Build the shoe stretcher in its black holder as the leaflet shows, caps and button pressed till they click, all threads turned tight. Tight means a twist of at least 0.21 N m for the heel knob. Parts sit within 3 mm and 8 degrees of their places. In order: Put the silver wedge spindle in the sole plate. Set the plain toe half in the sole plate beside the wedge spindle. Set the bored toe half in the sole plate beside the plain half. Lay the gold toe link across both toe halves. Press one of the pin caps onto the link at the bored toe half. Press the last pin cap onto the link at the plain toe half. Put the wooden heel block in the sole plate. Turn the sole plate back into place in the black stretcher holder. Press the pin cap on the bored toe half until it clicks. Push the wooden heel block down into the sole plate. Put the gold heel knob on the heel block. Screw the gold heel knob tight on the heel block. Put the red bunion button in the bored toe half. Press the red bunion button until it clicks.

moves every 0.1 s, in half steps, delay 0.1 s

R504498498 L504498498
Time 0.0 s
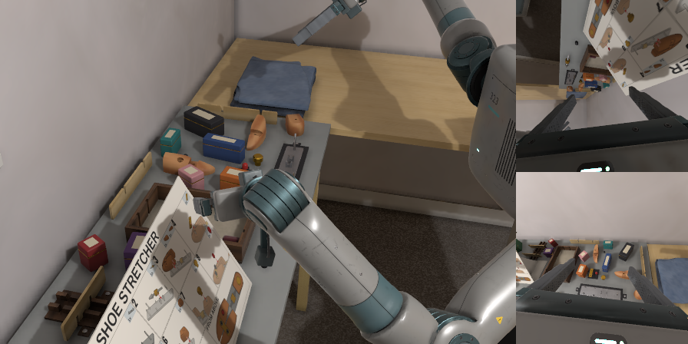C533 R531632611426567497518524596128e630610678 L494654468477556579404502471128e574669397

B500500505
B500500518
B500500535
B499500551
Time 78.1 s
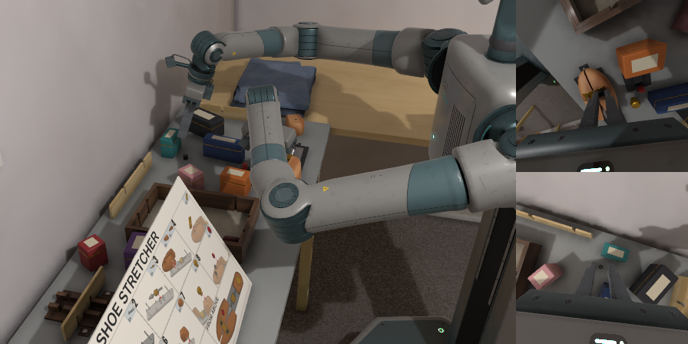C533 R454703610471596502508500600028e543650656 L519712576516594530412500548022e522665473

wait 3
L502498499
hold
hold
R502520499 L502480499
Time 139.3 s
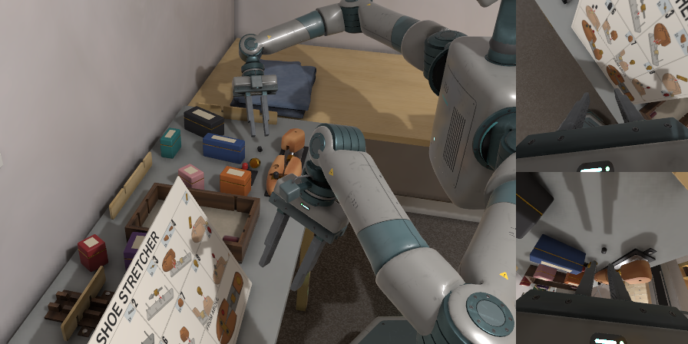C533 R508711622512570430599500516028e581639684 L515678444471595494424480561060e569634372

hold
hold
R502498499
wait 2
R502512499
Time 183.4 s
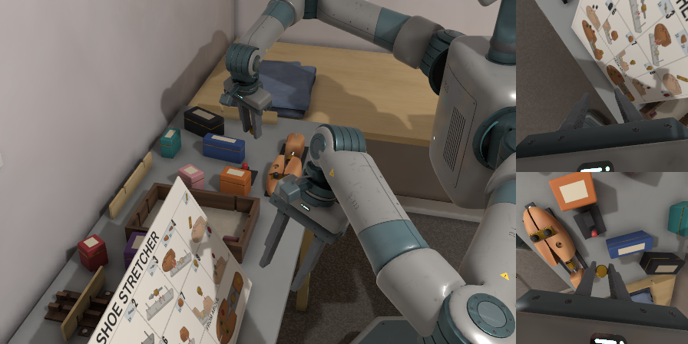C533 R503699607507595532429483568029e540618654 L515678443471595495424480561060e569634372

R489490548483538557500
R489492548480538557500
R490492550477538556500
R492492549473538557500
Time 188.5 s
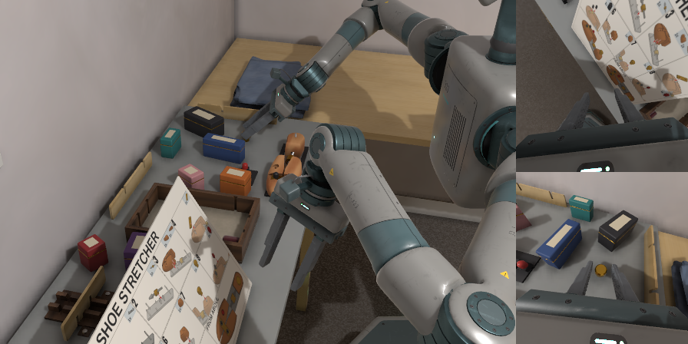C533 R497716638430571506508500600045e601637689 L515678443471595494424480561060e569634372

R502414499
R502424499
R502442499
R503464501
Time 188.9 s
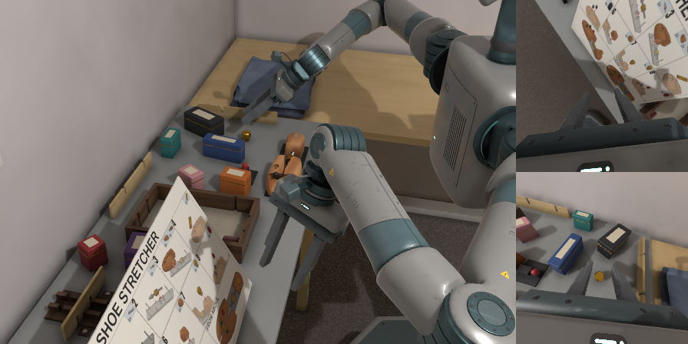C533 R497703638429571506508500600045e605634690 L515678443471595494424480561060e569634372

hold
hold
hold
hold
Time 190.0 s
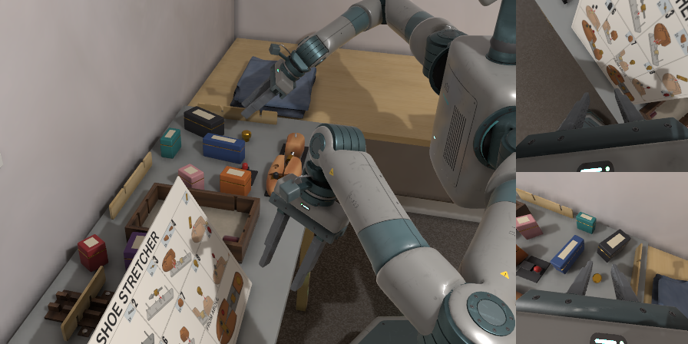C533 R496699638432574506495488599045e604633690 L515678443471595494424480561060e569634372

R502500499542448479500
R503500498542446479500
R502500499540444480500
R503500501540444480500
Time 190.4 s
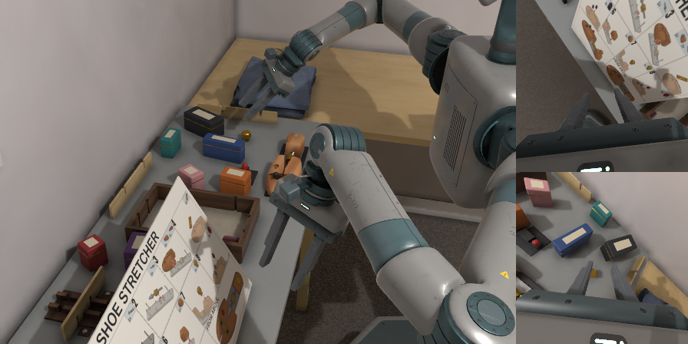C533 R496699638439579505467469589045e601633690 L515678443471595494424480561060e569634372

R503500498537442480500
R504500499537440480500e469488494 Le497500499
R504500499534440479500
R503500501533440480500
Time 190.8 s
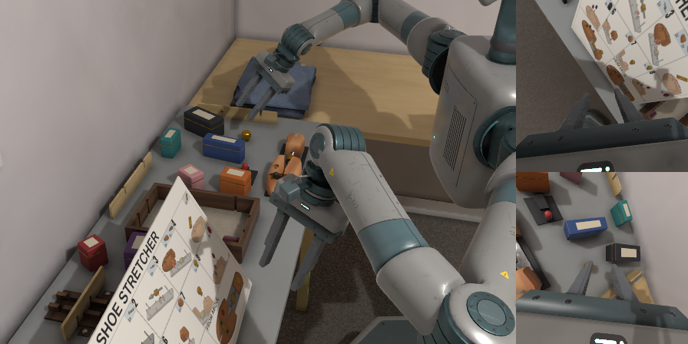C533 R497699638448585504436458564045e597632689 L515678443471595494424480561060e569634372

R503500498531438482500
R504500499530438480500
R503500498528436481500
R502500499527436479500
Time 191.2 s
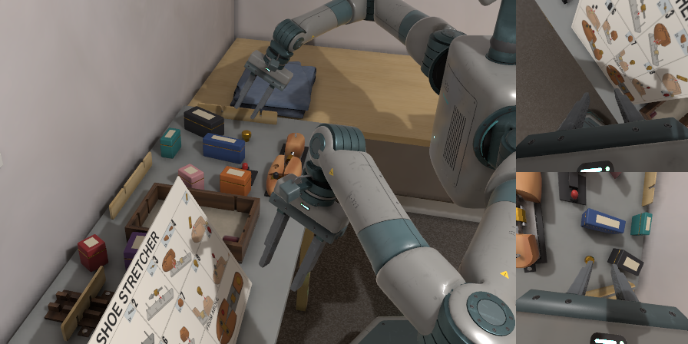C533 R497700638457590503414458527045e593630688 L515678443471595494424480561060e569634372

R503500498525434480500
R504500499524434482500
R504500499521434481500e472488490
R504500499519434482500
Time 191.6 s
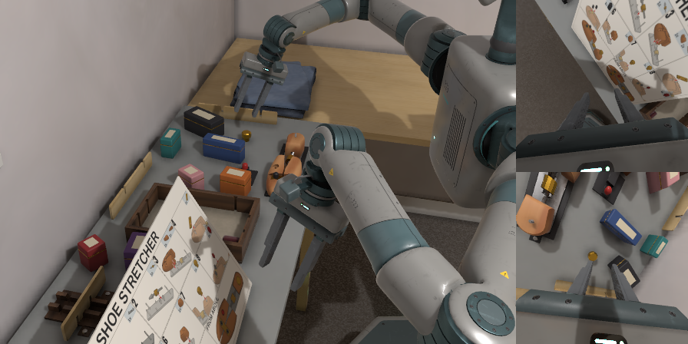C533 R497700638467594503407468485045e588629686 L515678443471595494424480561060e569634372

R504500499518434481500
R504502499517432482500
R504500499514432481500
R503500498512432482500
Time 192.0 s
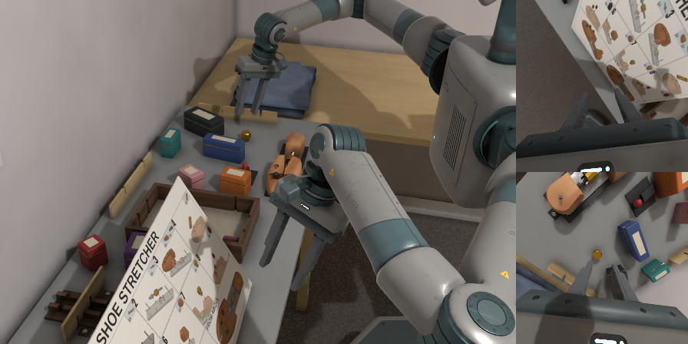C533 R498701638477597502417481447045e583628685 L515678443471595494424480561060e569634372

R504500499512432482500e466486485
R504502499510430483500
R504500499508430483500
R506502498505434482500
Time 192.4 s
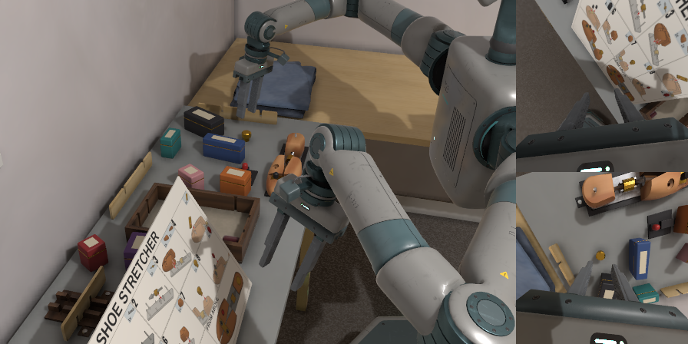C533 R498701638487599501445494417045e578626683 L515678443471595494424480561060e569634372

R504502499503440483500
R504502499501448487500
R503502498501458490500
R502508499501472494500
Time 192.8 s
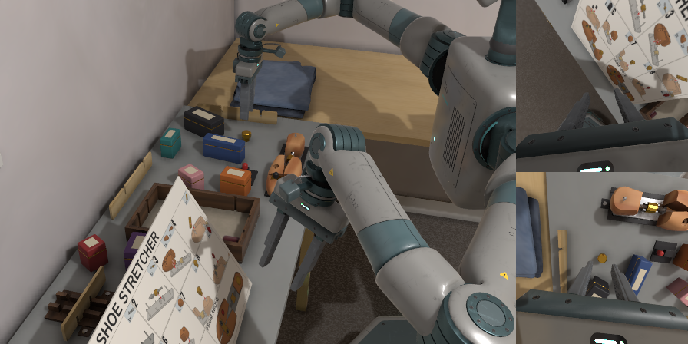C533 R498702638497600500479499402045e574626681 L515678443471595494424480561060e569634372

R502514499501484497500
R502514499
hold
hold
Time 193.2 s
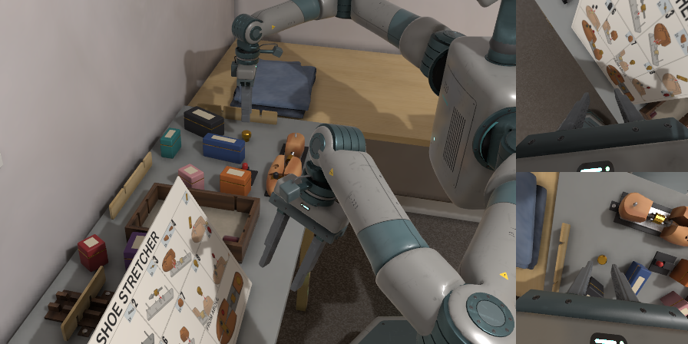C533 R498704638500600500492500400045e572626680 L515678443471595494424480561060e569634372

hold
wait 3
R503518501
R503540501
R503558501
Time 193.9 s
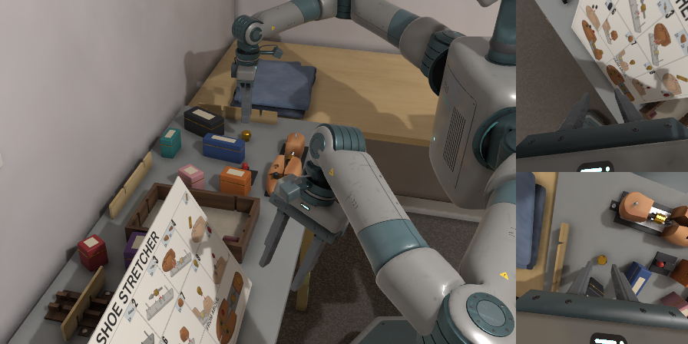C533 R498706638500600500492500400045e572627680 L515678443471595494424480561060e569634372

R502560499500500500500
R503556498
R502546499e484510491
R502534499
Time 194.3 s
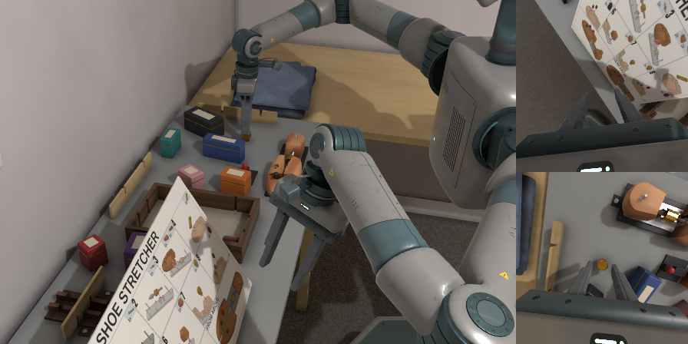C533 R499715638500600500492500400045e571630679 L515678443471595494424480561060e569634372

R502524499
R502514499500500500500
R503506501
hold
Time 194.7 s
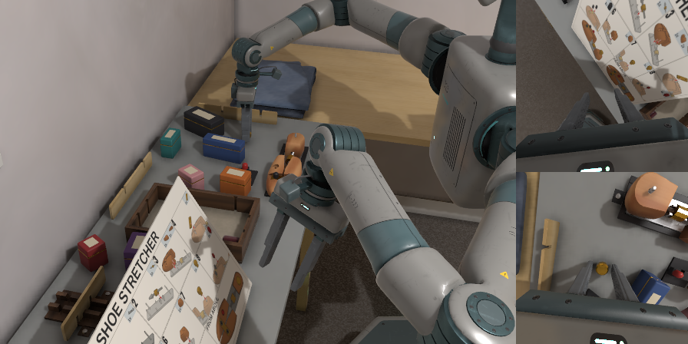C533 R499721638500600500492500400045e570631679 L515678443471595494424480561060e569634372

hold
hold
R502496499500500500460
R502496499500500500460
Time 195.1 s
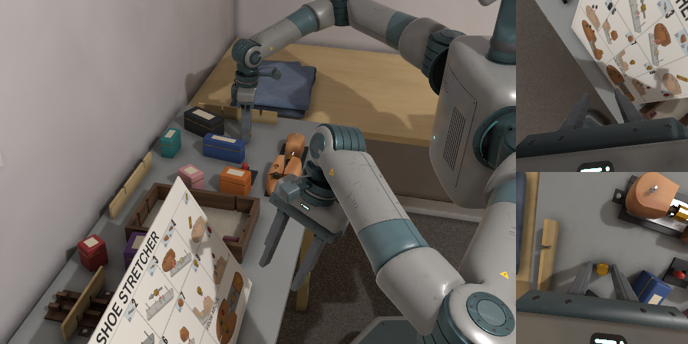C533 R499721638500600500492500400042e570631679 L515678443471595494424480561060e569634372

R502498499500500500471
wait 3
R502472499
R502442499
R508408497
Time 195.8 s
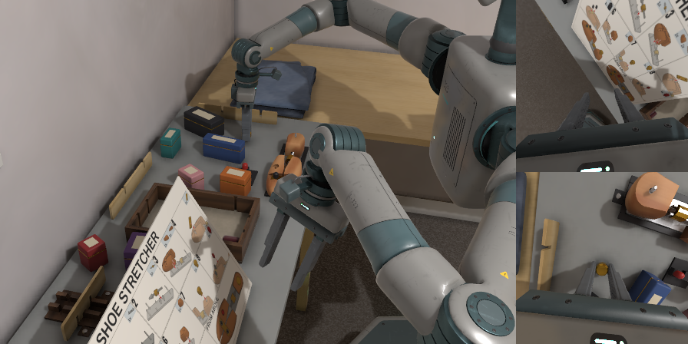C533 R499720638500600500492500400028e570631679 L515678443471595494424480561060e569634372

R520392491500498500500
R546396479500488500500
R576412466500478500500
R602446455500468500500
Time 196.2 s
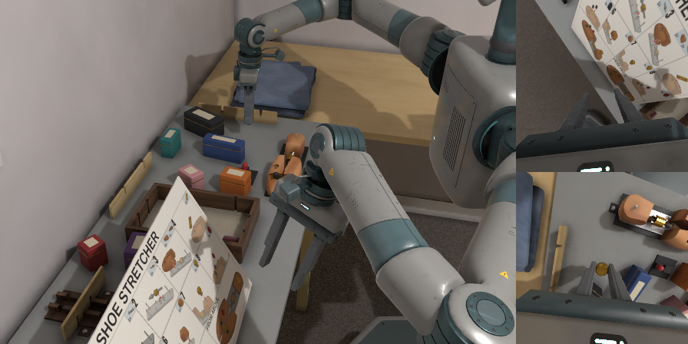C533 R501704636500600500494500400028e574627681 L515678443471595494424480561060e569634372

R617472448500460500500e552492520
R617494448502458499500
R609502451501462497500
R592512457499472496500
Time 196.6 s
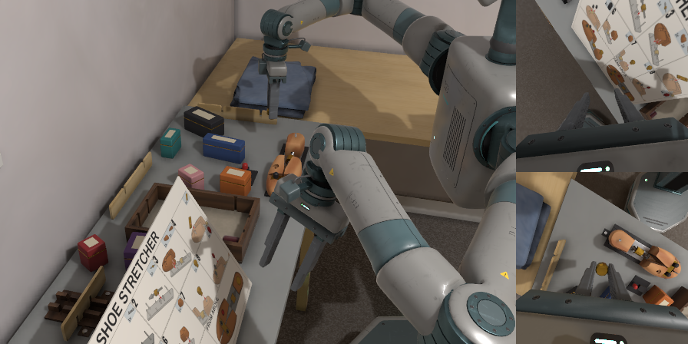C533 R519697628499600501515501401028e584625685 L515678443471595494424480561060e569634372

R573518465498480497500
R549524477
R530524487
hold
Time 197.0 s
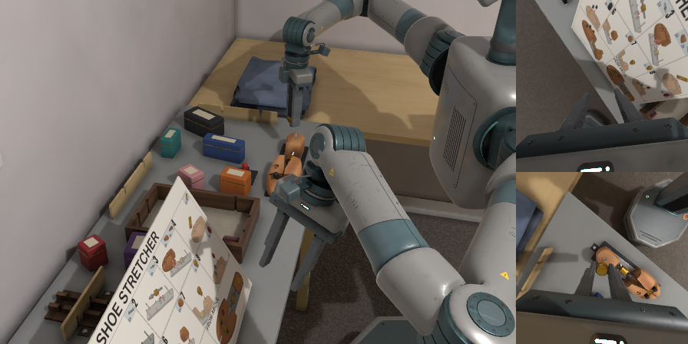C533 R533700622500600500529500404028e588627686 L515678443471595494424480561060e569634372

R506508498
hold
hold
hold
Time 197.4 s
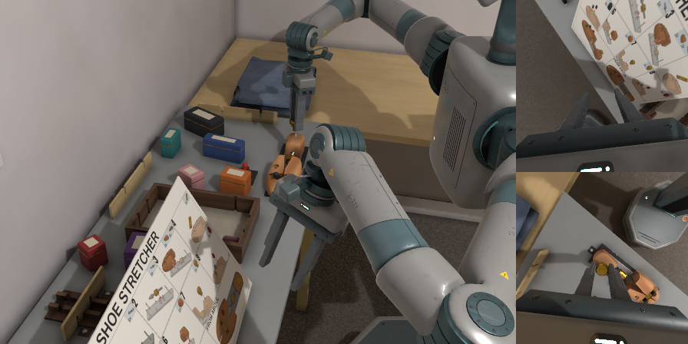C533 R534702622500600500529500404028e589628687 L515678443471595494424480561060e568634372

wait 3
R502500499
R503504498
R503508498
R503510498
R502512499
R503512501
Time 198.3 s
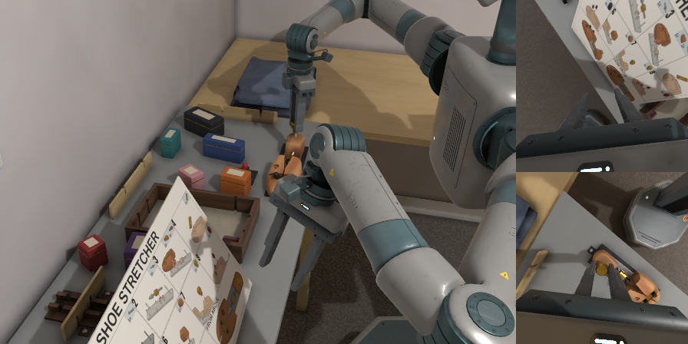C533 R534703621500600500529500404028e588628686 L515678443471595494424480561060e569634372

R503512501
R503510501
R502512499
R502512499
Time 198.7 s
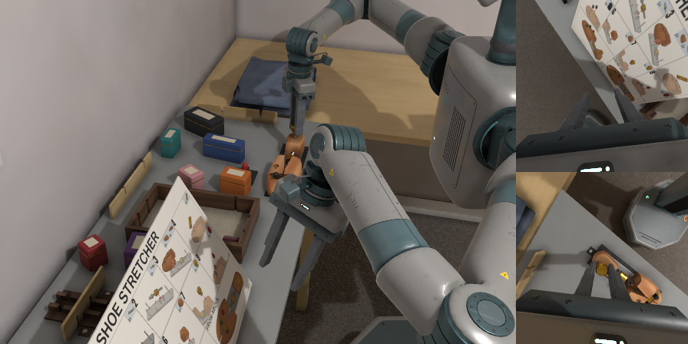C533 R534706621500600500529500404028e588629686 L515678443471595494424480561060e569634372

R502510499
R502498499
hold
hold
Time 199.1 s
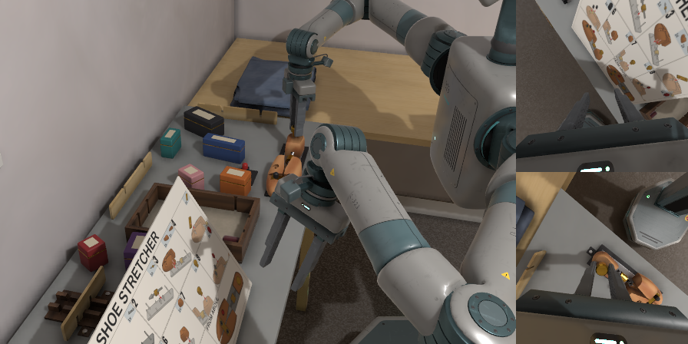C533 R535707621500600500529500404028e588629686 L515678443470595494424480561060e569634372

hold
hold
hold
R500498500500544500500
R500498500500590500500
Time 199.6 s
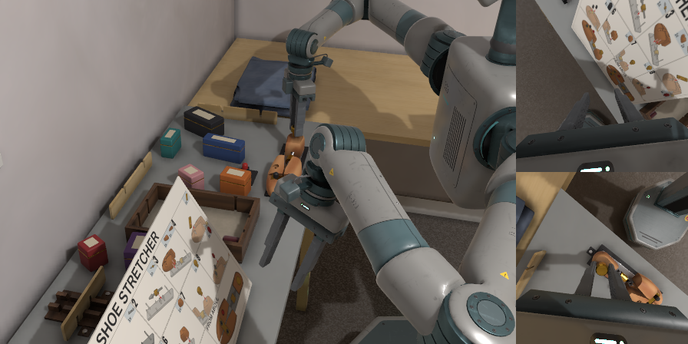C533 R535707621500600500528500404028e588629686 L515678443471595494424480561060e568634372

R500498500500624500500
R502498499500632500500
R502500499498634501500e498498497
R502500499498636501500
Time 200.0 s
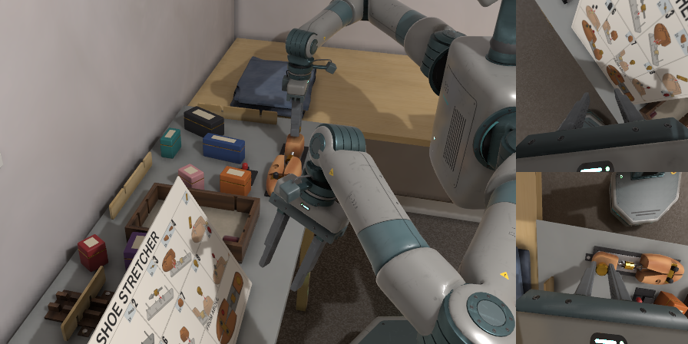C533 R534707621500600500460500408028e588630686 L515678443471595494424480561060e569634372

R502500499498636501500
R502500499498634501500
R503500501498634501500
R503500501498634501500e499498498 Le497502499
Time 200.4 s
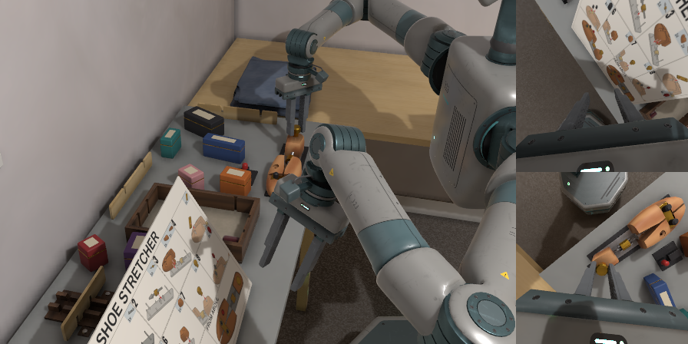C533 R534707621500600500410500457028e588630686 L515678443471595494424480561060e569634372

R503500501498636501500
R503500501500636500500
R503500501500636500500
R503500501500634500500
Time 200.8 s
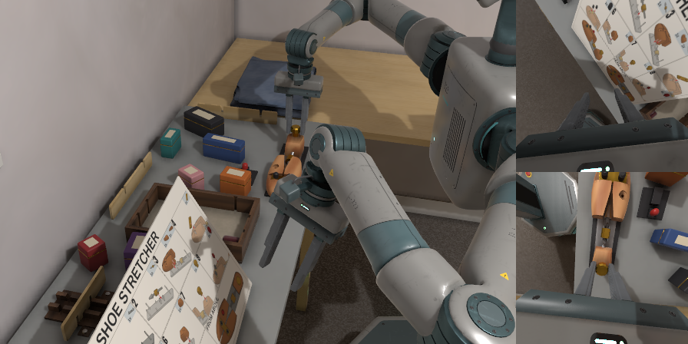C533 R534707621500600500406500535028e588630686 L515678443471595494424480561060e569634372

R503500501501634502500e496498498
R503500501501634502500
R503500501500636500500
R503500501500636500500
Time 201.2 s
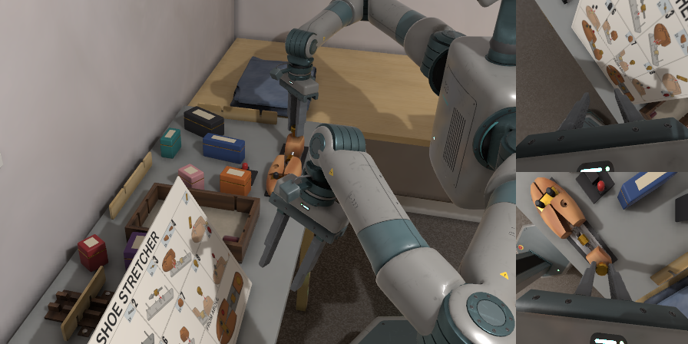C533 R534707621500600500470500595028e588630686 L515678443471595494424480561060e569634372

R504500499500636500500
R504500499500634500500e497496499 Le497502499
R504500499500634500500
R502500499500634500500
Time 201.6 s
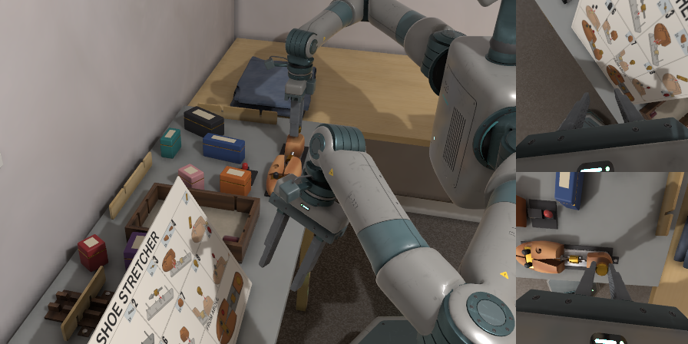C533 R534707621500600500539500592028e588630687 L515678443471595494424480561060e569634372

R502500499500636500500
R502500499500636500500
R502500499500636500500
R502500499500628500500e495496496
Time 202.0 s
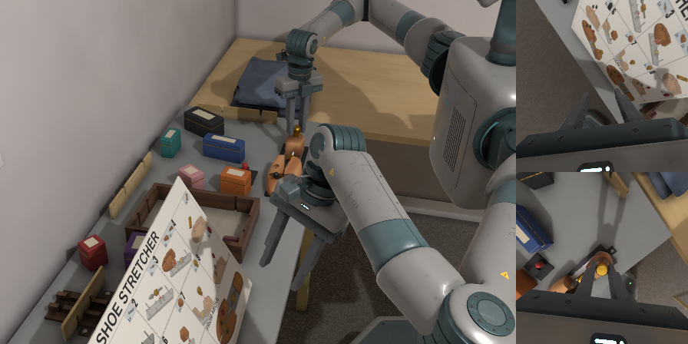C533 R534707622500600500594500535028e588630687 L515678443471595494424480561060e569634372

R502500499500590500500
hold
R502500499500514500500
hold
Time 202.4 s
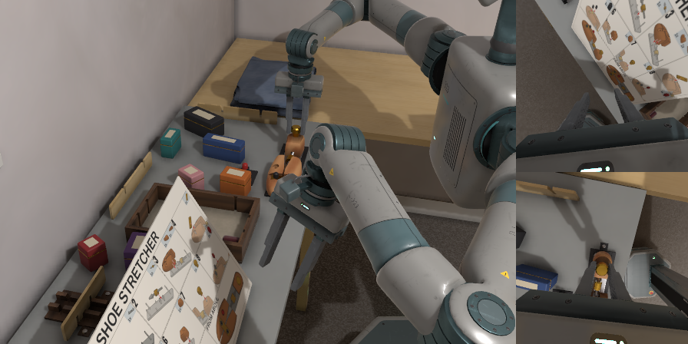C533 R534707622500600500597500477028e588630687 L515678443471595494424480561060e569634372

hold
R502498499
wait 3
R502498499500500500510
R502498499500500500508
hold
hold
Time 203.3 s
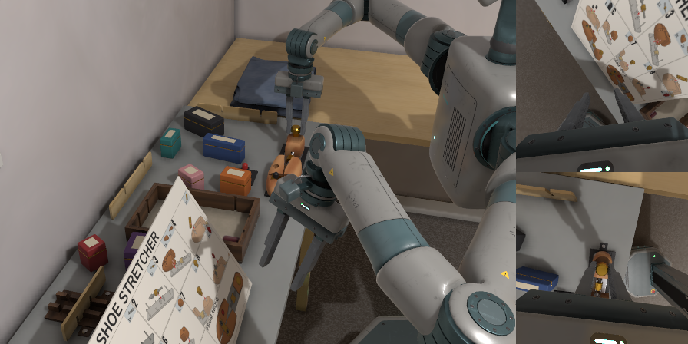C533 R534707622500600500597500476028e588630687 L515678443471595494424480561060e569634372

hold
hold
R502498499500496500500
R502500499500462500500
R502500499500418500500
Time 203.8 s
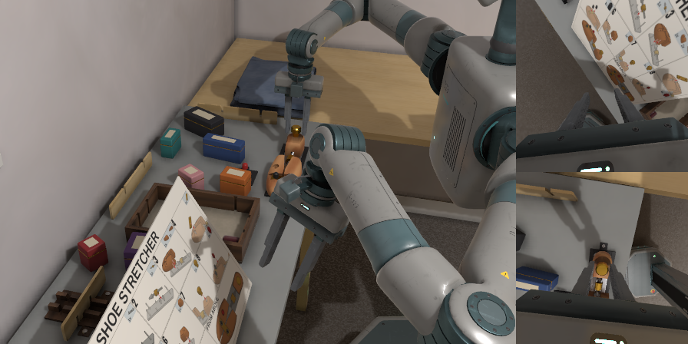C533 R534707621500600500597500476036e588630686 L515678443471595494424480561060e569634372

R502500499500382500500
R502498499501366502500
R502498499501362502500e497496499 Le497502502
R503498501500360500500
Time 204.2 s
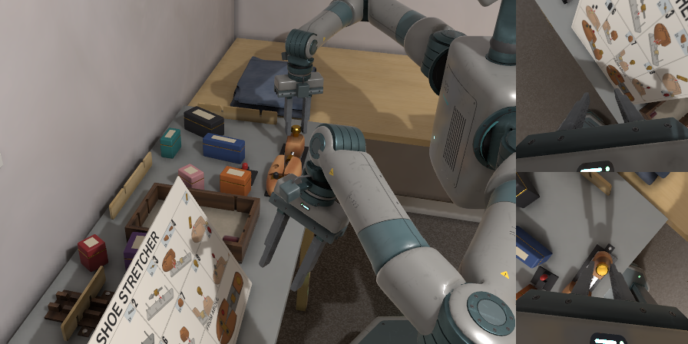C533 R534707621500600500594500533036e588630686 L515678443471595494424480561060e569634372

R503498501500362500500
R503500501500362500500
R502500499500362500500
R502498499500362500500e496496498
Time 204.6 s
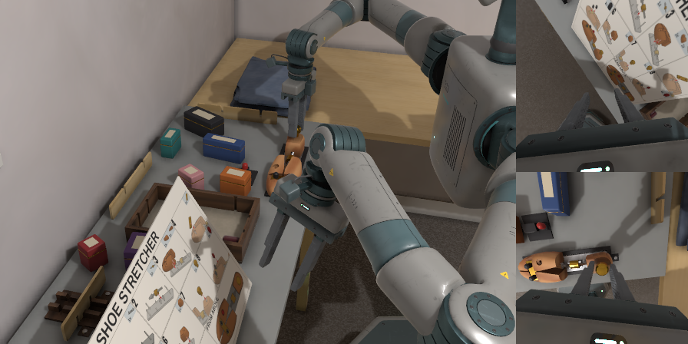C533 R534707621500600500539500592036e588630686 L515678443471595494424480561060e569634372

R500498500500362500500
R500498500500362500500
R502498499501360502500
R502498499501360502500
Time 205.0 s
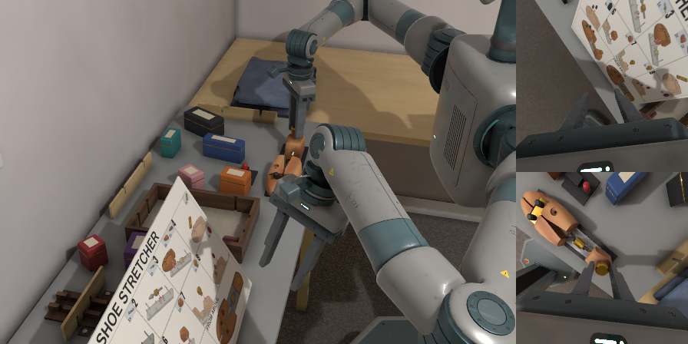C533 R534707621500600500459500591036e588630686 L515678443471595494424480561060e569633372

R503498501500360500500e497494499 Le497500499
R503498501500362500500
R502498499500362500500
R502498499500362500500
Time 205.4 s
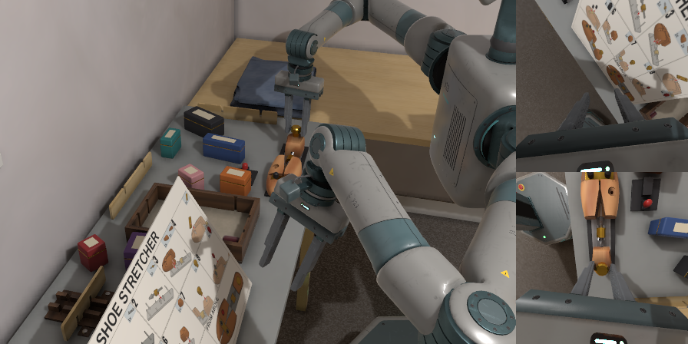C533 R534707621500600500405500530036e588630686 L515678443470595494424480561060e569633372

R502498499500362500500
R502498499500362500500e495496496
R503498501500362500500
R503498501502362499500
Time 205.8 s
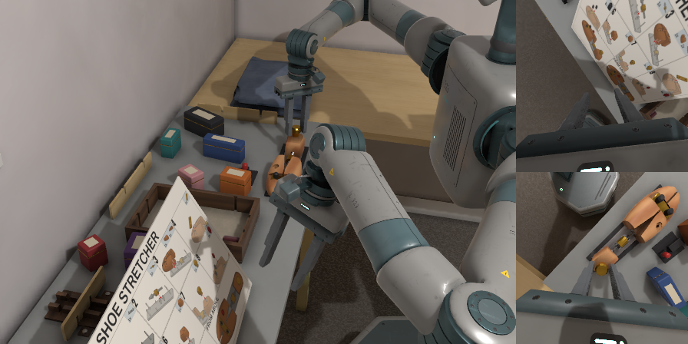C533 R534707621500600500419500442036e588629687 L515678443471595494424480561060e569633372

R502498499500362500500
R502498499500360500500
R502498499500360500500e496496498 Le497502502
R503500501501364502500
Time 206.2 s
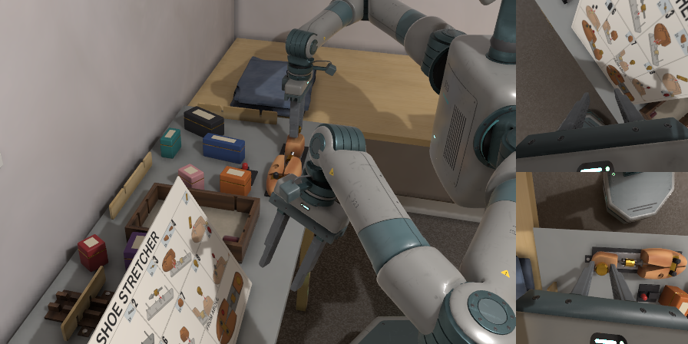C533 R534707621500600500478500402036e588630686 L515678443471595494424480561060e569633372

R502498499501400502500
R502498499501444502500
hold
hold
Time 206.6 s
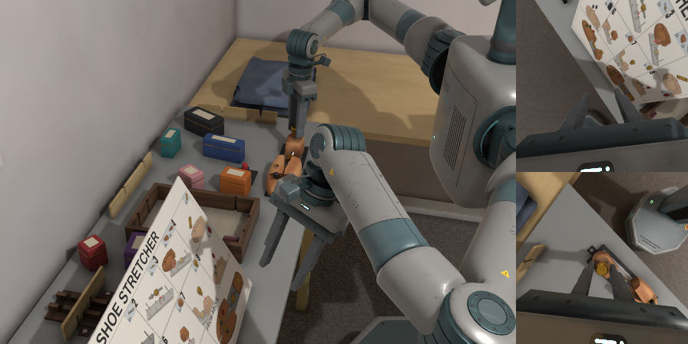C533 R534707621500600500542500409036e588629686 L515678443471595494424480561060e569633372

hold
R503498501500500500463
hold
hold
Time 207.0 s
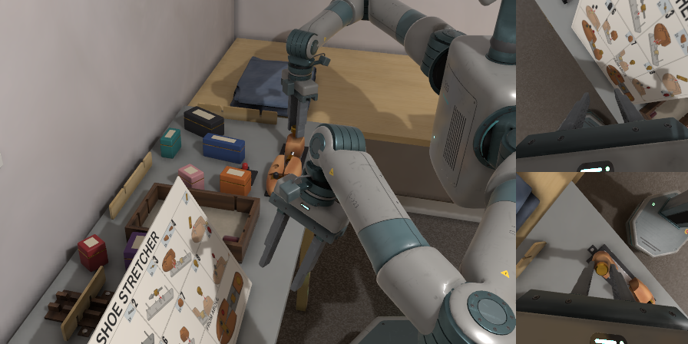C533 R534707621500600500543500410031e588629686 L515678443471595494424480561060e569633372

hold
R502498499500504500500
R502498499500536500500
R502498499500580500500
R502498499500614500500
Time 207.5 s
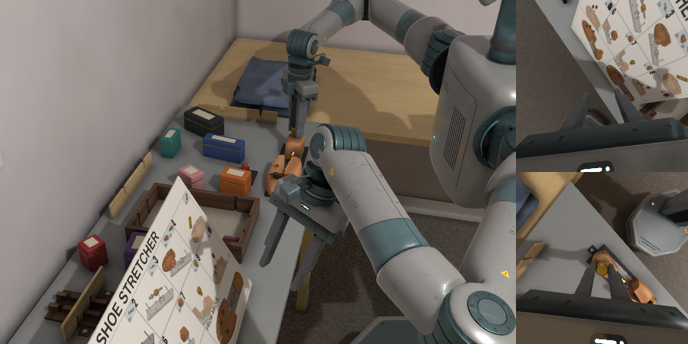C533 R534707621500600500538500408029e588629686 L515678443471595494424480561060e569633372

R502498499500628500500e496498498
R502498499500632500500
R502498499498634501500
R502498499498634501500
